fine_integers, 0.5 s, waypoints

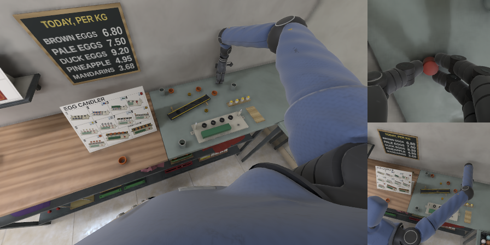R 961 -534 25, 0 0 -100, -98 21 0, 14, tips 0 -19 176, 15 18 177, -15 17 178. Base. Head -14 56. Camera 128 -25 790, 54 -13 -83, -25 -97 0
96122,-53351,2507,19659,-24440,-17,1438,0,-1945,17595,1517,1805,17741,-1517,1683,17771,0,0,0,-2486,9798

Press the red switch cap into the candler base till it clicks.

94886,-52937,3768,19765,-24351,-39,0,0,-849,17162,1517,954,17422,-1517,695,17455,-4,-4,0,-2483,9795
